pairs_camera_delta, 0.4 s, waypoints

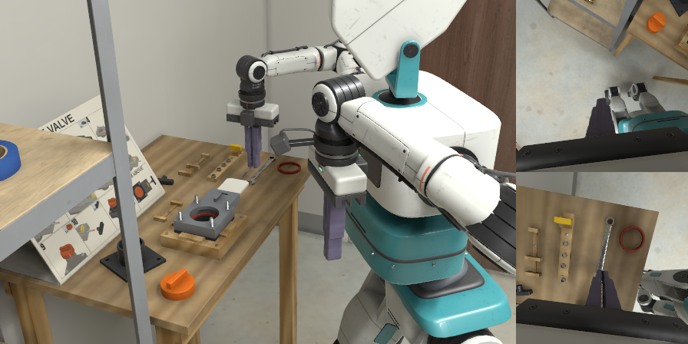R -11 -27 1672, 2 89 46, 92 16 -35, 4. L 120 126 999, 2 89 46, -24 -44 86, 0. Base. Camera 804, -2 -89 -46

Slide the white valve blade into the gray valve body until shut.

R: position x=-40 y=+46 z=-86 rotation rx=-0.2 ry=-0.1 rz=+0.1 grip=-4 | L: position x=+0 y=+0 z=+0 | base forward=+0 left=+0 turn_left=+0.0
